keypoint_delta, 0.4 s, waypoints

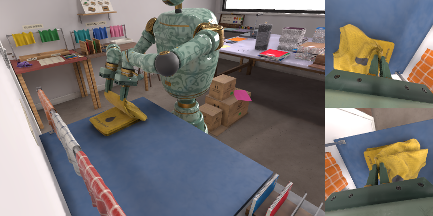R -325 444 997, -26 94 -23, 68 35 64, 7. L -221 445 892, -25 94 -24, -68 -35 -65, 7. Base. Camera 1376, -2 50 87, 100 4 0

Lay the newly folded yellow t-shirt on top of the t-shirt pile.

R432563438527514523535507531 L431561435533517530529506526
